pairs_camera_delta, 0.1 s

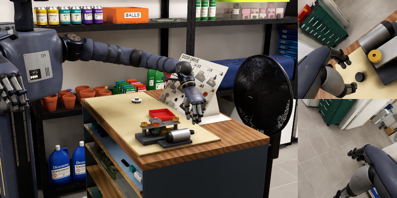R -374 8 953, 0 96 29, 82 17 -55, 96, tips 15 -12 123, 21 106 124, 4 106 125, -13 107 122, -28 104 102. L 182 85 1489, 1 96 29, -42 -26 87, 42, tips 15 -18 124, 24 -76 125, 6 -75 125, -10 -40 66, -21 -39 59. Base. Camera 590, 0 -96 -29

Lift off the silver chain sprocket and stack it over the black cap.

L: position x=-8 y=-25 z=-11 rotation rx=+0.0 ry=+0.0 rz=+0.1 grip=+1 thumb thumb_x=+0 thumb_y=+0 thumb_z=+0 index index_x=+0 index_y=+0 index_z=+0 middle middle_x=+0 middle_y=-1 middle_z=+0 ring ring_x=+0 ring_y=+0 ring_z=+0 little little_x=+1 little_y=+0 little_z=+0 | base forward=+0 left=+0 turn_left=+0.0
